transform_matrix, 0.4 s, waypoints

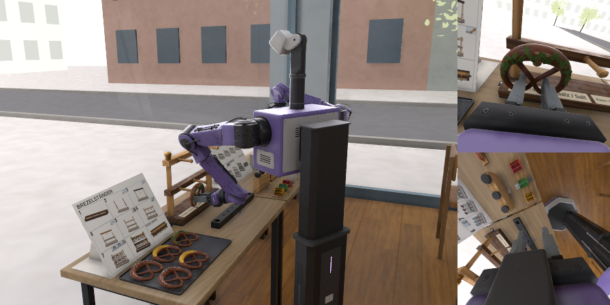R 432 -238 373, 0 0 -100, -95 -32 0, 35. L 420 266 116, 83 51 -20, 52 -85 0, 33. Base. Camera -1174 1157 792, 81 -54 -24, -56 -83 -1
right matrix: 0.317 -0.948 -0.001 0.432 -0.948 -0.317 0.002 -0.238 -0.002 0.001 -1.000 0.373; gripper: 0.035
left matrix: 0.173 0.524 0.834 0.420 0.108 -0.852 0.513 0.266 0.979 0.001 -0.204 0.116; gripper: 0.033
base: 0.000 0.000 0.000

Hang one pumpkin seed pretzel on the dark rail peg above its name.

right matrix: 0.317 -0.949 -0.001 0.432 -0.949 -0.317 0.002 -0.239 -0.003 0.001 -1.000 0.373
left matrix: 0.166 0.524 0.835 0.428 0.108 -0.852 0.513 0.272 0.980 0.005 -0.198 0.118; gripper: 0.030
